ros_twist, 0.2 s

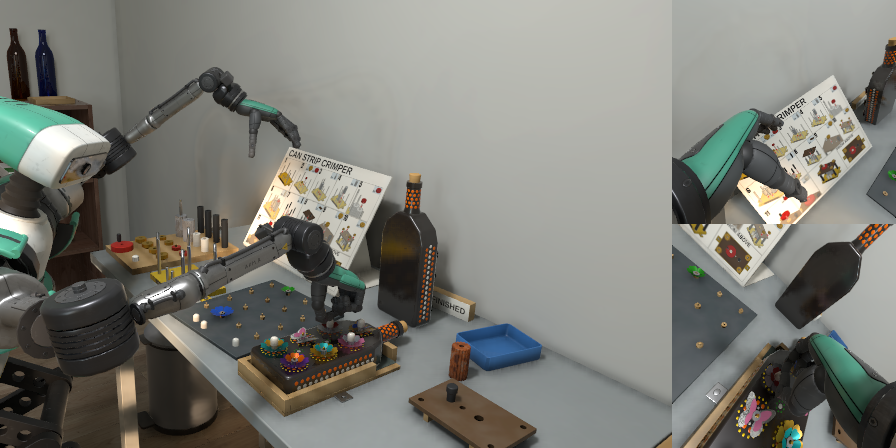R 662 -244 72, 1 1 -100, 87 49 1, 0, tips 17 40 104, 20 51 106, 7 44 71, -10 40 63, -22 39 56. L 664 265 297, 20 -31 -93, -98 -4 -20, 96, tips 15 12 123, 21 -106 124, 4 -106 125, -13 -107 122, -28 -104 102. Base. Camera 354 -1146 555, 31 90 -30, 95 -31 4

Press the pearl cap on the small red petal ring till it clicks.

right_twist: {linear: {x: -0.003, y: -0.001, z: -0.027}, angular: {x: 0.00, y: 0.00, z: 0.00}}
right_gripper: {position: 0.000}
right_thumb: {thumb_x: 0.019, thumb_y: 0.079, thumb_z: -0.085}
right_index: {index_x: 0.022, index_y: -0.065, index_z: -0.081}
right_middle: {middle_x: 0.000, middle_y: 0.000, middle_z: -0.005}
right_ring: {ring_x: 0.000, ring_y: -0.004, ring_z: -0.010}
right_little: {little_x: 0.004, little_y: 0.005, little_z: -0.004}
left_twist: {linear: {x: 0.000, y: 0.000, z: 0.000}, angular: {x: 0.00, y: 0.00, z: 0.00}}
left_gripper: {position: 0.096}
left_thumb: {thumb_x: 0.000, thumb_y: 0.000, thumb_z: 0.000}
left_index: {index_x: 0.000, index_y: 0.000, index_z: 0.000}
left_middle: {middle_x: 0.000, middle_y: 0.000, middle_z: 0.000}
left_ring: {ring_x: 0.000, ring_y: 0.000, ring_z: 0.000}
left_little: {little_x: 0.000, little_y: 0.000, little_z: 0.000}
cmd_vel: {linear: {x: 0.000, y: 0.000}, angular: {z: 0.00}}
